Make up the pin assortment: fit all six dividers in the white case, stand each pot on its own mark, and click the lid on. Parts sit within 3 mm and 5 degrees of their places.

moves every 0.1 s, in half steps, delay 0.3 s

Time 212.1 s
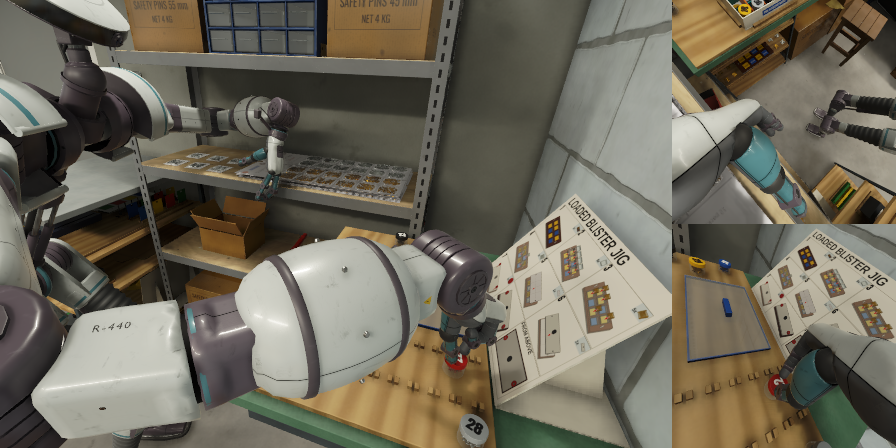C526 R560613353498600503590500544003t521540653i524573655m509553589e437557289 L430592517426567513448433553119t521514652i530370654m506370654e373559598

R500492500
R500474500m500500496e499486497
R496448504t501508498i501492498m500500496e497472492
R487424513t501505499i501495499m500501497
R467424535t501504499i501496499m500501499
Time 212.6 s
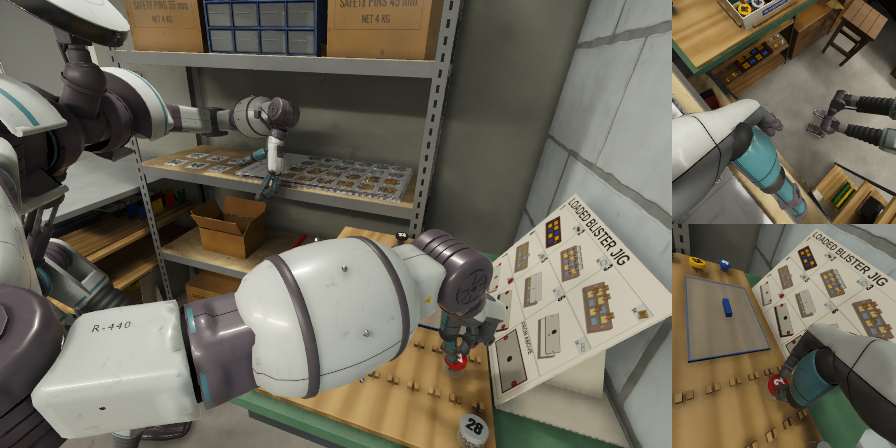C526 R560613353498600503590500544003t521540653i524573655m509554584e437557289 L430592517426567513448433553119t521514652i530370654m506370654e373559598

R444444559m500501502
R423476578t501505499i501495499
R415492585t501506499i501494498m500500501e483494485
R414500587t501507499i501493498m500500499e489496490
R416500588t501508498i501492497m500500498e494498495
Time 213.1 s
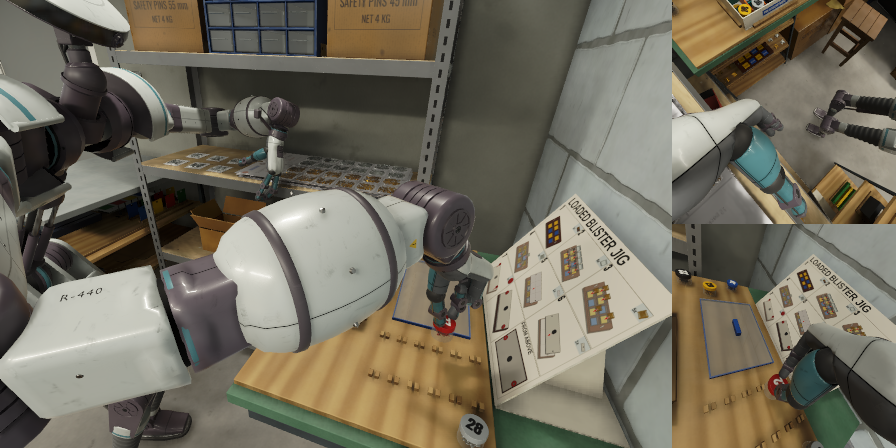C526 R552598362498600503590500544004t521540653i524573655m509555581e435551287 L430592517426567512448433553119t521514652i530370654m506370654e373559598

R416502588t501510497i501492497m500501498e500504500
R420500585i501491497m500501498e504504504
R424504576e506504505
R435504568
R449510553
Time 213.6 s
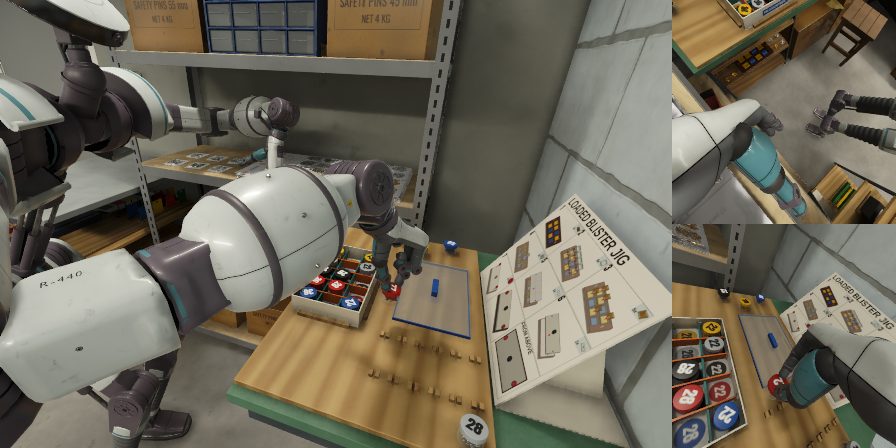C526 R531597384499600503590500544004t521540653i524573655m509556580e433550285 L430592517426567512448433553119t521514652i530370654m506370654e373559598

R462518539
R478518522
R490512511t501507498i501494498
Rt500504499i500496499m500499501
Rm500499502
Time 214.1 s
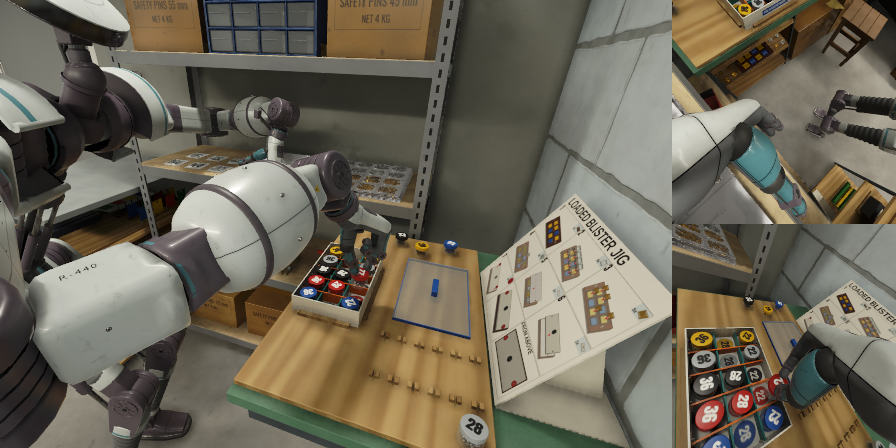C526 R517600398498600503590500544004t521540653i524573655m509556579e435552287 L430592517426567513448433553119t521514652i530370654m506370654e373559598

Rm500499503
R500502500i501496499m500500503
R500518500
R498536499
R498546499
R500544500
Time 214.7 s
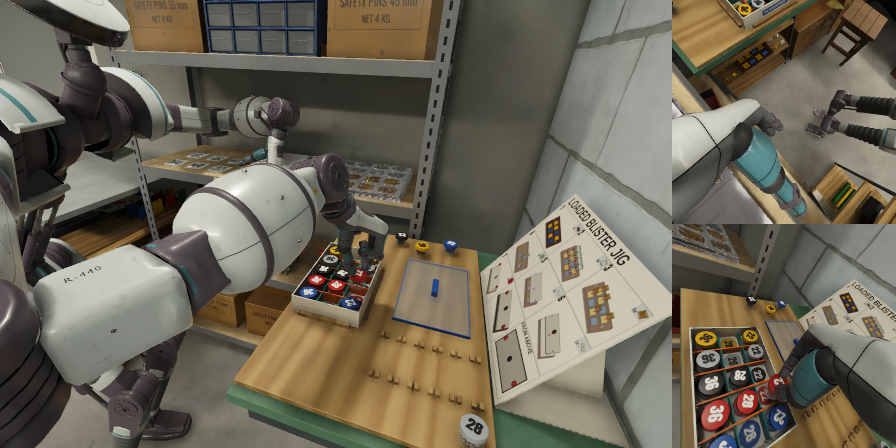C526 R517601399498600503590500544004t521540653i524573655m509555582e435553287 L430592517426567513448433553119t521514652i530370654m506370654e373559598

R500534500e496508498
R500526500
R501512498
hold
hold
